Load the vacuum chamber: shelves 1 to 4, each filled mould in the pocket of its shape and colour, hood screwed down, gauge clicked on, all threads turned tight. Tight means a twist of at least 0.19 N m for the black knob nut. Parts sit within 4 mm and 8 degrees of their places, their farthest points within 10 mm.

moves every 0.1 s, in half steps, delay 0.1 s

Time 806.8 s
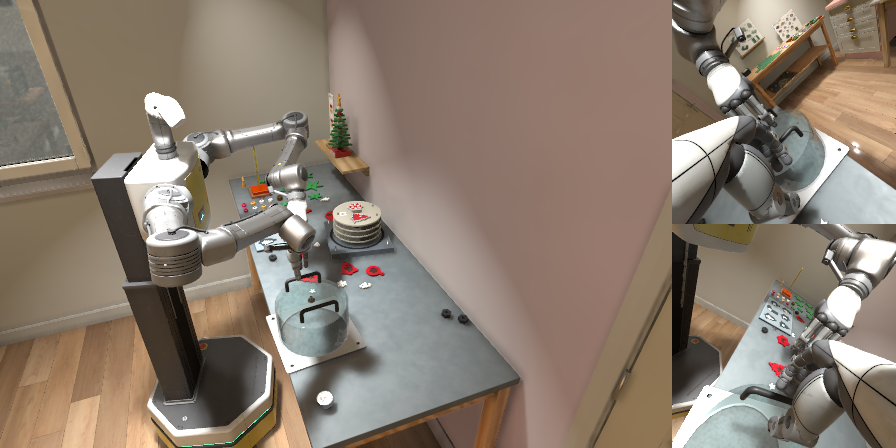C532 R466702509500600500490500599035t514525634i525576635m507577635r489577631e415626424 L462703546500600499490501599036t514475634i525423635m507423635r489423631e458637658

hold
hold
hold
hold
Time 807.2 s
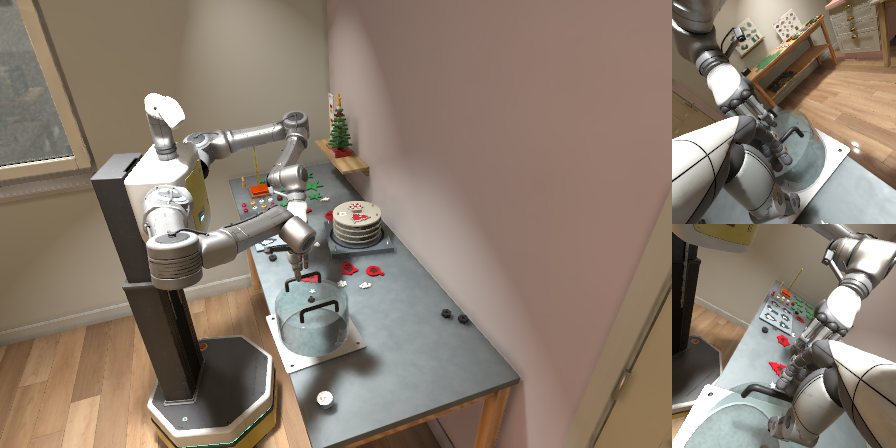C532 R466702508500600500490500599035t514525634i525576635m507577635r489577631e414626424 L462702546500600499490501599036t514475634i525423635m507423635r489423631e458637658

hold
R506500489500496500500 L502500488500496500500
R516500474500490500500 L505500470502490500500
R537502445500482500500 L513502439502482500500
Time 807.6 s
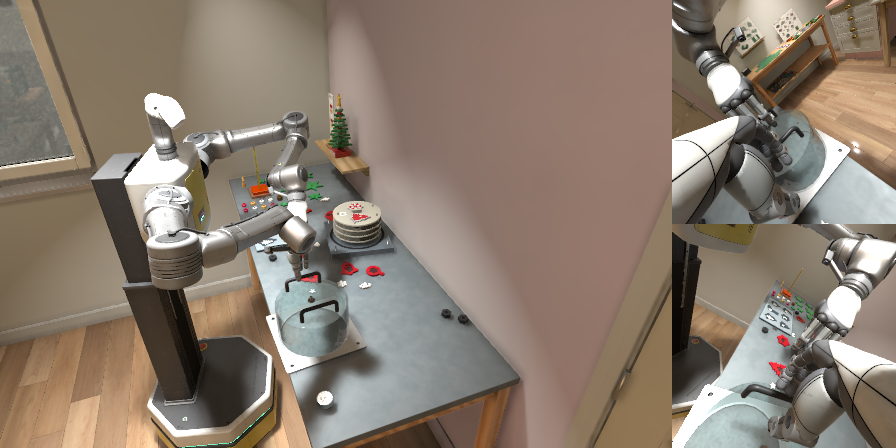C532 R467703507500600500488500599035t514525634i525576635m507577635r489577631e415626424 L463703544500600500488500599036t514475634i525423635m507423635r489423631e459638655

R553504421500476500500 L519504414500476500500
R561506408500470500500 L524506398498472500500
R560506410498470500500 L521506402498470498500
R545504432498478500500 L515504425498476498500
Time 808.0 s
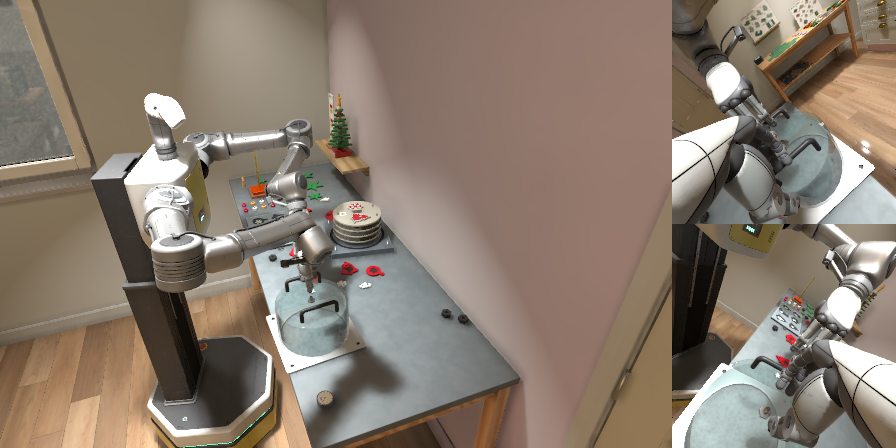C532 R476704493500600501473499596035t514525634i525576635m507577635r489577631e417629424 L466704529499600500474499597036t514475634i525423635m507423635r489423631e463642642

R526500460498486500500 L507500455498486498500
R509498483e517500509 L503498482498494498500
R500498498e511500506
Re506500503
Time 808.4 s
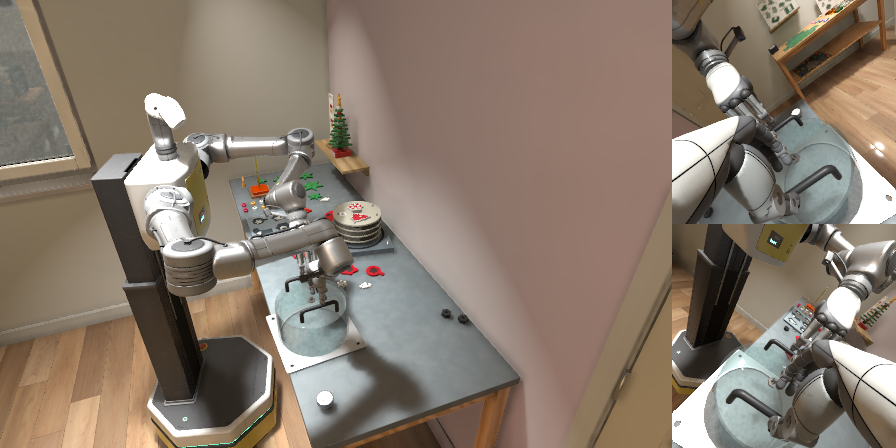C532 R483705482500600501462499593035t514525634i525576635m507577635r489577631e421630426 L469704518500600500463500593036t514475634i525423635m507423635r489423631e464645630

hold
R498500500 L498500500
R498508500 L496510499500498500500
R498520502498498500500 L496520501
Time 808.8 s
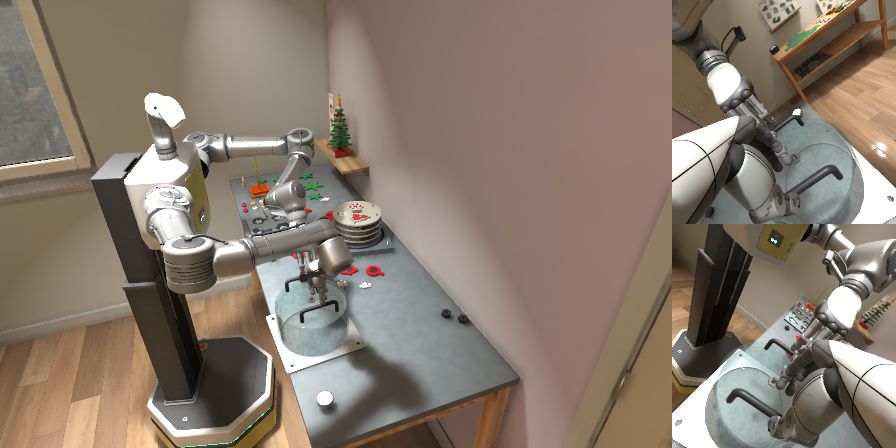C532 R483705482500600500463500593035t514525634i525576635m507577635r489577631e421631426 L469705518500600500463500593036t514475634i525423635m507423635r489423631e464646630

R499532504 L497532504e501518494
R499536504 L499538504e498524498
R498534502 L498536502
R498526502 L498526502
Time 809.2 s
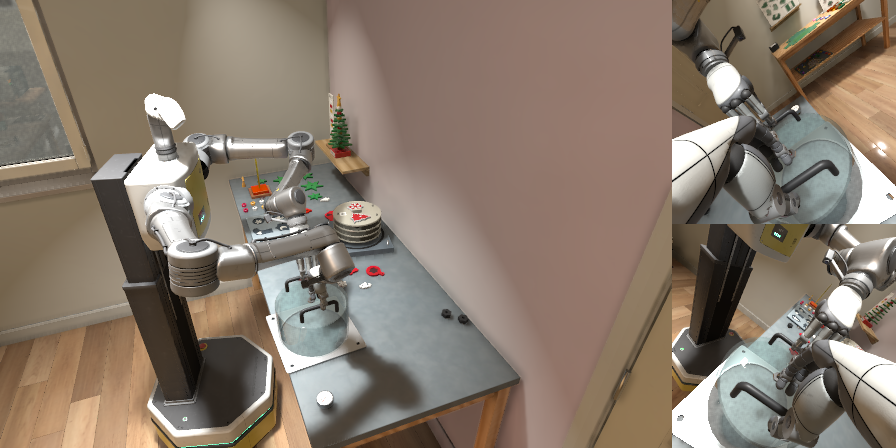C532 R484711483500600500462500592035t514525634i525576635m507577635r489577631e422633426 L469711518500600500462500592036t514475634i525423635m507423635r489423631e464649630

R496518501 L495518503
hold
hold
Rt500502500i500499500m500498500r500498500 Lt500499500i499502500m500502500r500502500
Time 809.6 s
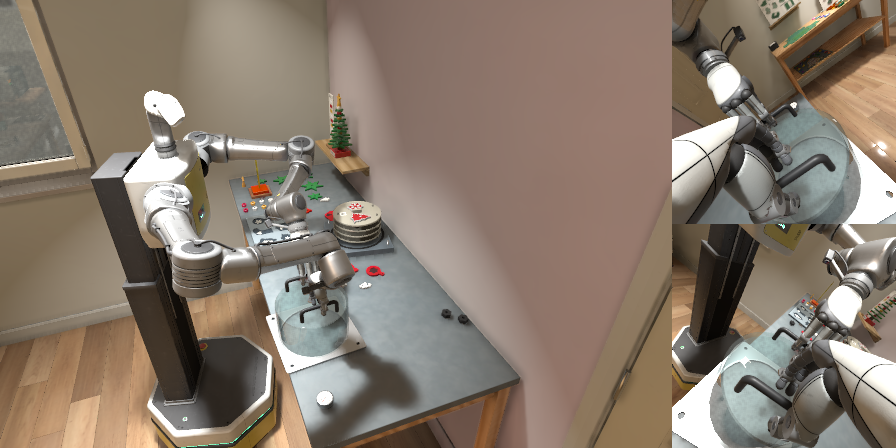C532 R484715482500600500462500592035t514525634i525576635m507577635r489577631e423634426 L469715518500600500462500592036t514475634i525423635m507423635r489423631e464652630

R498496502t501506500i500496500m500495500r500495500 Lt501496500i499505500m500505500r500505500
Rm500495500r500495500 L498496502i500505500m500505500
R498496502t501505500i500496500m500495500r500495500 Lt501496500i500505500m500505500r500505500
Rt501504500i500496500m500495500r500495500 Lt500497500i500505500m500505500r500505500
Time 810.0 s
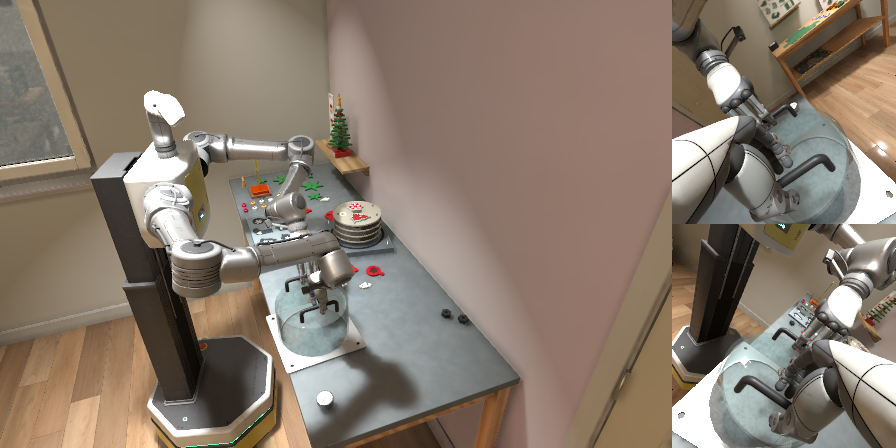C532 R484715482500600500462500592024t515531634i525572635m507571635r489572631e423634426 L469714518500600500462500592026t515471634i525429636m507429635r489428631e464652630

Ri500496500m500495500r500495500 Lt500497500i500505500m500505500r500505500
Rt501503500i500496500m500495500r500495500 Lt500497500i500506500m500505500r500505500
Rt501504500i500496500m500495500r500495500 Lt501497500i500506500m500505500r500505500
Ri500496500m500495500r500495500 Lt501496500i500506500m500505500r500505500
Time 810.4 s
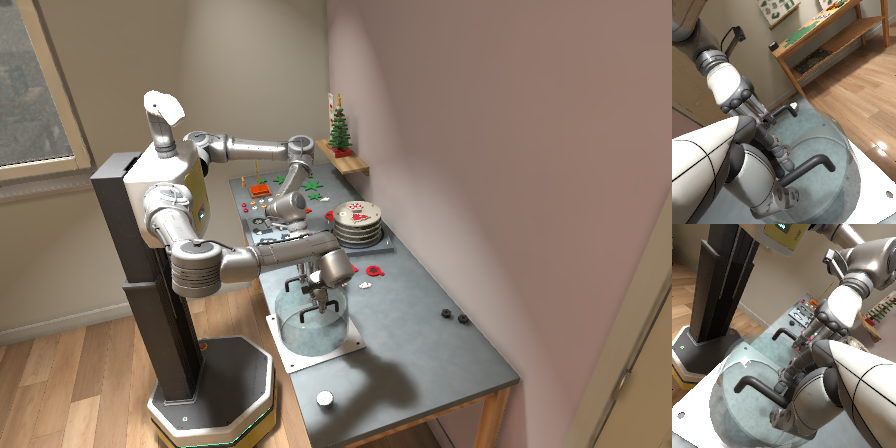C532 R484714482500600500462500592015t516535634i525567635m507565636r489566631e423634426 L469714518500600500462500592016t516468634i525436636m507435635r489434631e464652630

Rt501504500i500496500m500499500r500495500 Li500506500m500505500r500505500
Rt501504500i500495500m500500499r500499500 Lt501496501i500502500m500505500r500505500
Ri500497500 Lt501496500i500501499m500500499r500505500
Rt500504499i499497499m500497499r500498499 Lt501495500r500500499
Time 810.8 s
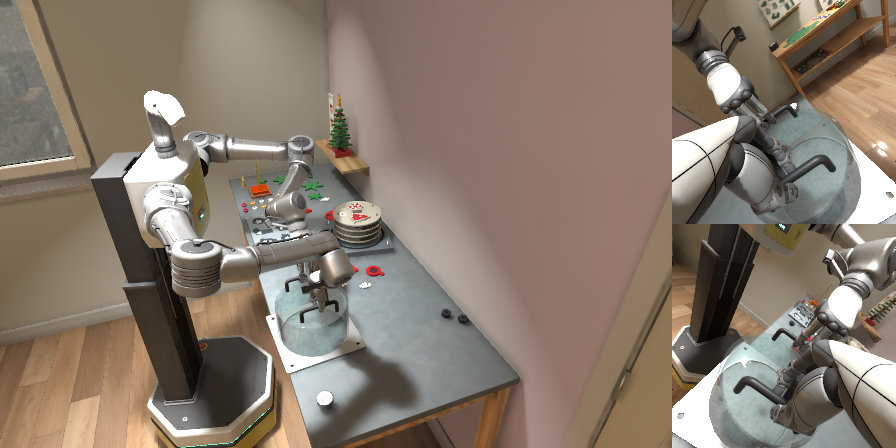C532 R484714483500600500462500592010t517538634i526564636m507565635r489564632e423634426 L469714518500600500462500592010t516464635i525438636m507438636r489439632e464652630

Rt501514495i498491497m500493498r500496498 Lt501489497i499509497m500505498r500503499
Rt503525489i497485493m499490496r500494498 Lt502479492i497516495m499509497r500504498
Rt503528487i497483493m499490496 Lt503471487i496521492m499512496r500505498
Rt503528488i497483493m499490496 Lt503471487r500506498
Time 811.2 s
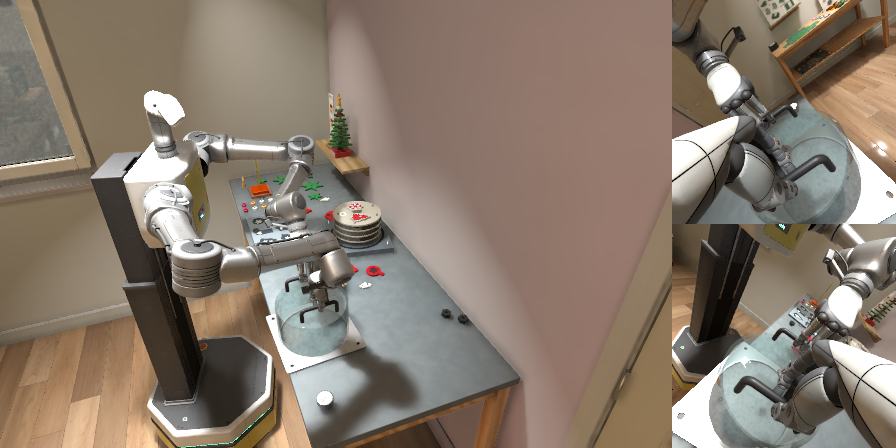C532 R484715483500600500462500592006t517541633i524563635m506563635r488563631e423634426 L469714518500600500462500592006t516463634i524440636m506440636r489440631e464652630

Rt503527488 Lt503470487r500505498
R498498502t502527488 L497500504t503470487
Rt502527488 Lt503470487m500511495
Rt502528488 Lt503470487
Rt502528487 Lt503471487
Rt502528487 Lt503470487
Rt502528487 Lt502470487
Rt502527488 Lt502471487
Rt502527488 Lt502470487
Rt501527488 Lt502470487
Rt501527488 L497498504t502471487
R498490502t501527488 L497492504t502471487
R498480502t501527488 L497482504t502471487
R498464502t501527488 L497466504t502471487
